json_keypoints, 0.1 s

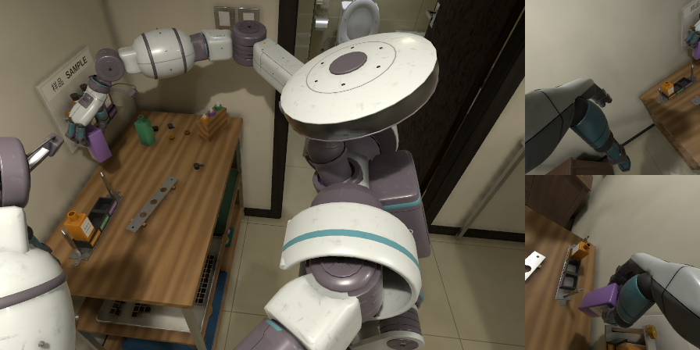R 882 -229 1096, 30 -13 -94, 38 92 -1, 45, tips 21 23 153, 33 89 155, 9 89 154. L 607 307 1306, 0 0 -100, -100 0 0, 119, tips 22 14 152, 30 -130 154, 6 -130 154. Base. Camera 157 497 1761, 14 -70 -70, -98 -20 1
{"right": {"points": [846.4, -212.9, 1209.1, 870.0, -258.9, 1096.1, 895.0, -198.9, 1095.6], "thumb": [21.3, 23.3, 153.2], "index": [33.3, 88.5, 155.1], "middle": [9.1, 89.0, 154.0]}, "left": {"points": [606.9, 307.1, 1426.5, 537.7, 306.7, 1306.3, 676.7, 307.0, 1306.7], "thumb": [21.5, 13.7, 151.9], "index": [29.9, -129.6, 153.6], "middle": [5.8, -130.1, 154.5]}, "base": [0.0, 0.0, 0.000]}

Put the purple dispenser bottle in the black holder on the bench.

{"right": {"points": [848.3, -179.1, 1219.5, 864.6, -223.5, 1106.4, 894.9, -183.7, 1106.2], "thumb": [22.2, 37.7, 150.8], "index": [32.2, 79.4, 153.5], "middle": [8.8, 83.4, 152.5]}, "left": {"points": [607.3, 307.2, 1426.6, 538.1, 306.9, 1306.4, 677.1, 307.1, 1306.8]}, "base": [-0.1, 0.0, 0.000]}
